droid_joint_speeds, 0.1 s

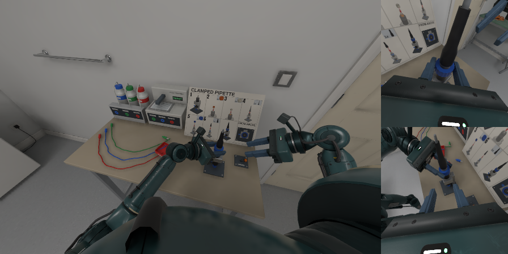R joints -16 31 37 131 -97 93 -41, 340 -307 219, 48 59 -65, 78 -63 0, 42. L joints 26 -5 -49 86 53 -48 142, 413 -228 154, 16 -91 -39, -99 -16 -2, 40. Torso joints 484. Base. Camera 110 -21 598, 71 -18 -68, -25 -97 0

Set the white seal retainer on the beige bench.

[0.01, 0.00, -0.02, 0.01, -0.01, 0.00, 0.01, 0.62, -0.17, -0.08, 0.04, 0.16, -0.53, 0.00, 0.39, 0.99, 0.000, 0.000, 0.000, 0.00]
